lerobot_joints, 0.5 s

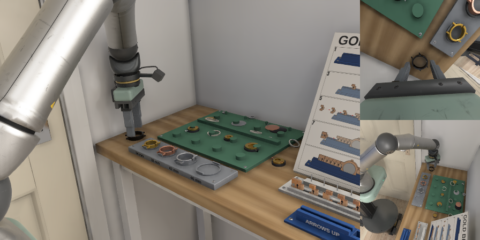R joints 0 42 45 95 -35 58 -69, 510 282 23, 0 0 -100, -81 -59 0, 53. Torso joints 487. Camera -36 -548 404, 61 71 -35, 73 -67 -9
{"j1.pos": 0.4, "j2.pos": 42.3, "j3.pos": 45.4, "j4.pos": 94.9, "j5.pos": -34.6, "j6.pos": 57.6, "j7.pos": -69.2, "grip.pos": 48, "t1.pos": 486.8}

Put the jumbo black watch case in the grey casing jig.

{"j1.pos": 0.0, "j2.pos": 42.7, "j3.pos": 45.0, "j4.pos": 94.9, "j5.pos": -35.0, "j6.pos": 57.4, "j7.pos": -68.9, "grip.pos": 48, "t1.pos": 486.7}
